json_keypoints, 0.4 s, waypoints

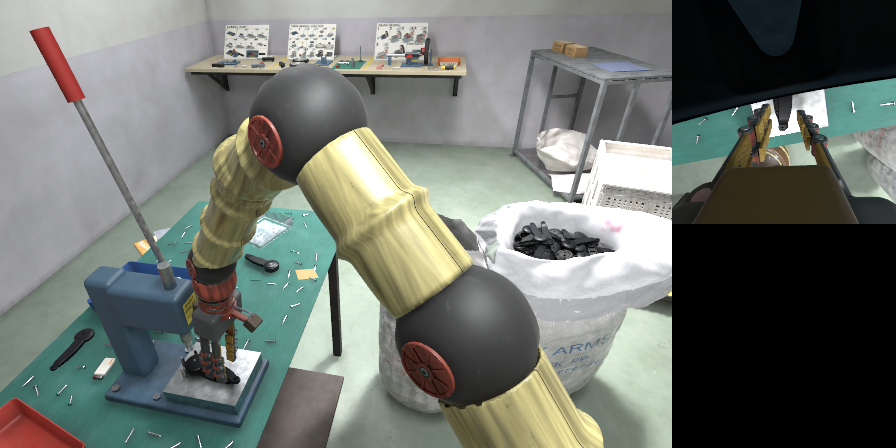R 673 -127 826, 13 2 -99, 18 -98 0, 41. Base. Camera 124 233 1532, 48 -70 -53, -84 -55 -4
{"arm": {"points": [657.0, -129.5, 944.5, 667.0, -96.5, 825.5, 678.2, -156.9, 825.5]}, "base": [0.0, 0.0, 0.000]}

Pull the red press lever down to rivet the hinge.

{"arm": {"points": [617.3, -130.3, 1015.8, 629.3, -98.5, 896.7, 643.4, -158.3, 898.0]}, "base": [0.0, 0.1, 0.000]}
